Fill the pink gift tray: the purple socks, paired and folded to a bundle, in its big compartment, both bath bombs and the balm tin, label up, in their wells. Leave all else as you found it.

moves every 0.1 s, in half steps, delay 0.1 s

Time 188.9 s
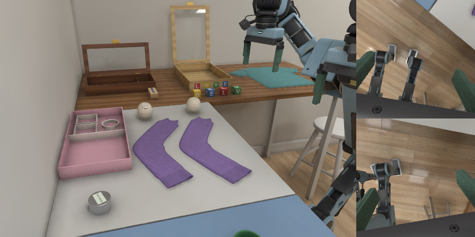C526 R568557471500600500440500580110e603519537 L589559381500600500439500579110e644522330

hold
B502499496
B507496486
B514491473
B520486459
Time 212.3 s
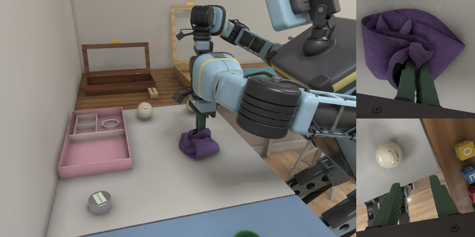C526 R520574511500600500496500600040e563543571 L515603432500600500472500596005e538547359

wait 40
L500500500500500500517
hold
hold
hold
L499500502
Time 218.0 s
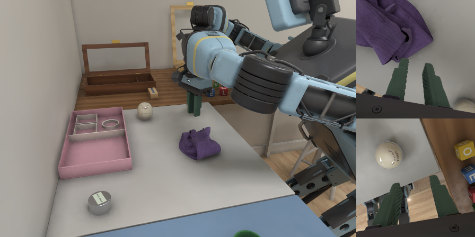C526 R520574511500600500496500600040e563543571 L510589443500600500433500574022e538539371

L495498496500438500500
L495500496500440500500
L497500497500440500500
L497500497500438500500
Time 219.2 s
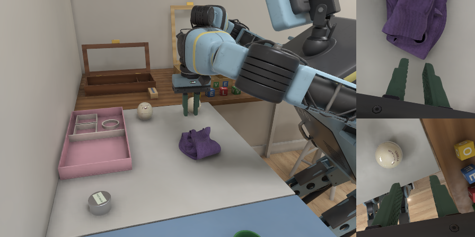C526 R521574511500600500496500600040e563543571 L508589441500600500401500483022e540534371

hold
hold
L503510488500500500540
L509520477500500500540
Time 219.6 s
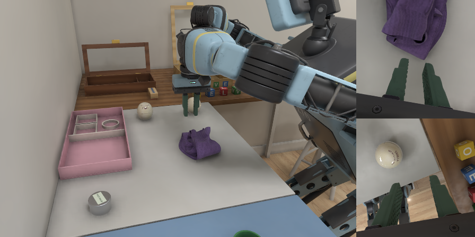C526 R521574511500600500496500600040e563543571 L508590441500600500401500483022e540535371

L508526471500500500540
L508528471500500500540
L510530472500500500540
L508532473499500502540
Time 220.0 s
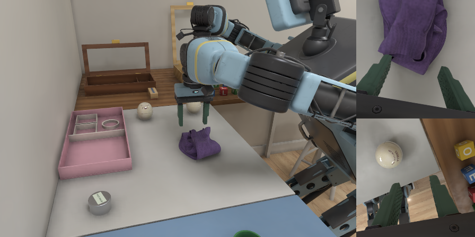C526 R521574511500600500496500600040e563543571 L510596435500600500401500483074e540537365

L507534477498498499528
L506538481
L504540487500500500500
L503540490
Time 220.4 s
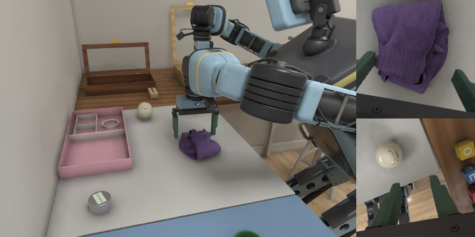C526 R521574511500600500496500600040e563543571 L511603430500600500402500482109e540540360

L500538494
L501532496e498508499
L501518498
hold
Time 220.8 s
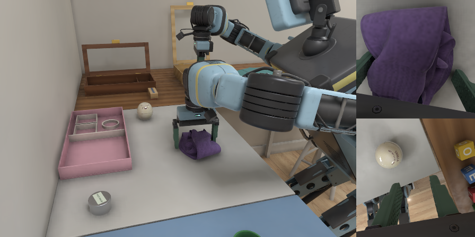C526 R520574511500600500496500600040e563543571 L511611429500600500402500483109e539543358

L500500500
hold
L500500500500500500460
L500500500500500500460
L500500500500500500460
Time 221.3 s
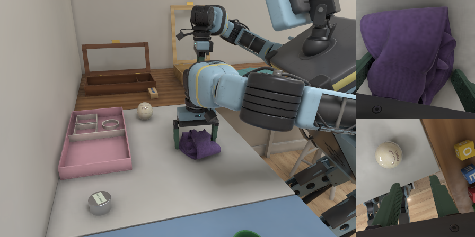C526 R521574511500600500496500600040e563543571 L512611429500600500402500483093e539543358

L500500500500500500490
L500500500500500500490
L500500500500500500490
L500500500500500500490
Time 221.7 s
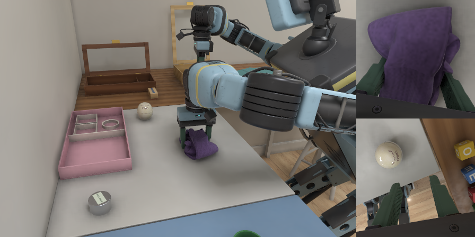C526 R521574511500600500496500600040e563543571 L512611429500600500402500483068e539543358

L500500500500500500490
L498500499500500500490
L498500499500500500490
L500502500500500500490
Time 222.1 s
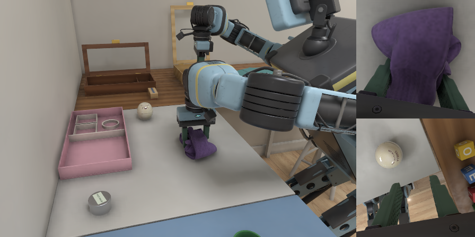C526 R521574511500600500496500600040e563543571 L511611429500600500402500483048e539543358

L502502501500500500490
L500500500500500500490
L500500500500500500490
L500500500499500502490
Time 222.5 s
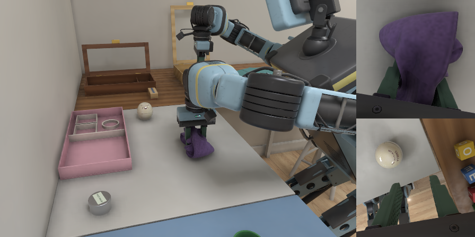C526 R521574511500600500496500600040e563543571 L512611429500600500402500483029e539544358

L500500500499500502490
L500502500500500500490
L500502500501500498490
L500502500500500500490
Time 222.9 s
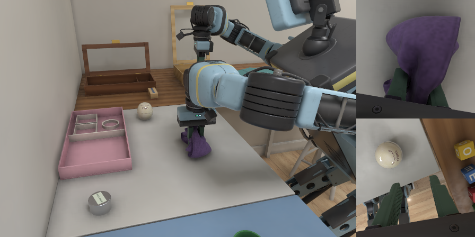C526 R521574511500600500496500600040e563543571 L512611429500600500402500483017e539543358

L500502500500500500492
L500498500500500500492
L500478500500500500492
L499454496500502500500
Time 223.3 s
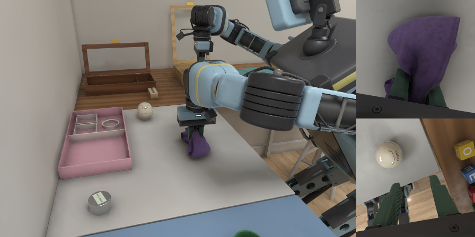C526 R521574511500600500496500600040e563543571 L512610429500600499402500482015e539543358

L495432482500506500500
L488422461501512498500
L479438434501528498500
L472464409500542500500
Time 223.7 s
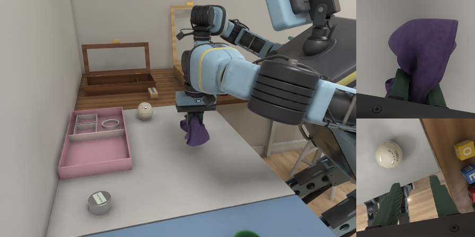C526 R521574511500600500496500600040e563543571 L510596423500600500401500490015e542538355

L469482397500546500500e528506431
L470486396500546500500e531506434
L469486397500546500500e529510442
L468488395500546500500e528514448
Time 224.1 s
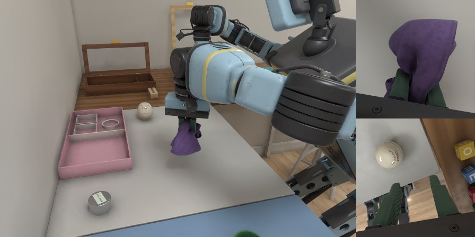C526 R521574511500600500496500600040e563543571 L503591400500600500403500523015e548539340

L468488395500546500500e528510454
L468488395498546499500
L467486397499546502500
L469488397500546500500
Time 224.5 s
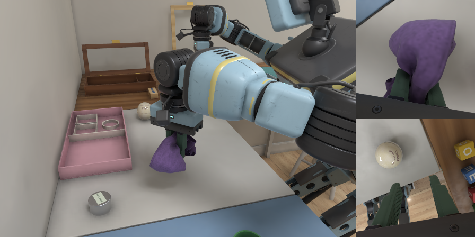C526 R521574511500600500496500600040e563543571 L495588374500600501418499558015e555542327

L471490398500546500500
L471488404499544502500
L477490427499534502500
L483494449498524499500e505496497
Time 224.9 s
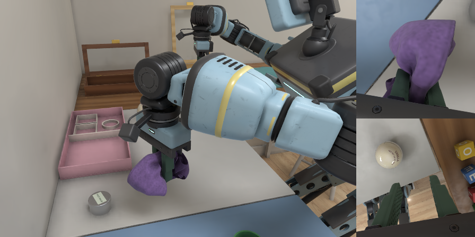C526 R521574511500600500496500600040e563543571 L489586354500600501439499579014e559544323

L491498474498514499500
hold
hold
hold
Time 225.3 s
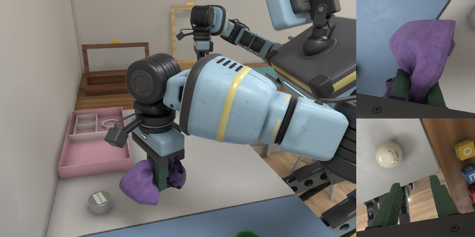C526 R521574511500600500496500600040e563543571 L488586351500600500443500582014e559543323

L500498500 B500500499
B506498491
L500500500500502500500 B516495475
L497502503 B527492458
B535489446
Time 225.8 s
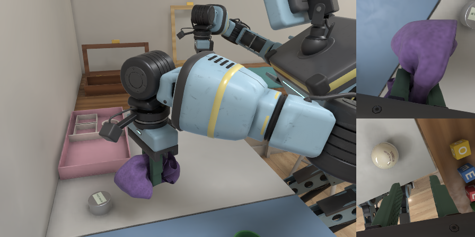C526 R520574518499600500502500600040e566543577 L480585359499600500448499585014e544543330

B540487438
B541487435
B539487437
B534489446
